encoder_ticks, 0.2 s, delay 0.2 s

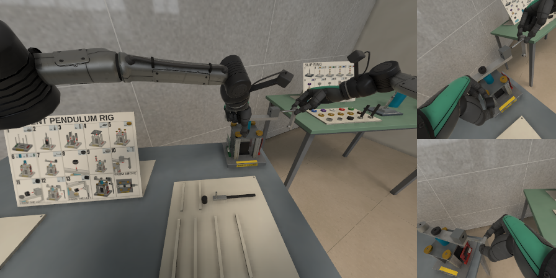R joints 111 38 -93 36 137 -63 -3, 738 -267 987, -8 68 -73, 99 11 -1, 5, tips 15 33 125, 15 61 125, 7 45 63, -10 43 56, -22 42 51. L joints 132 15 -110 86 85 -58 78, 613 -61 963, 0 -18 -98, -100 2 -1, 11, tips 15 -28 124, 16 -66 125, 6 -44 65, -10 -42 58, -22 -41 52. Torso joints 154. Base. Head 6 21. Camera 203 10 1210, 82 10 -57, 10 -99 -3
3312,2482,989,2456,3608,1330,2018,5,15,33,125,15,61,125,7,45,63,-10,43,56,-22,42,51,3553,2222,794,3025,3012,1387,2934,11,15,-28,124,16,-66,125,6,-44,65,-10,-42,58,-22,-41,52,154,0,0,2048,2118,2284

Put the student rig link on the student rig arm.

3311,2514,987,2530,3602,1375,2067,0,17,46,121,17,48,120,7,45,63,-11,43,56,-22,42,51,3553,2222,793,3025,3012,1387,2934,0,16,-36,122,16,-58,124,6,-44,65,-10,-42,57,-21,-41,52,154,0,0,2048,2118,2284
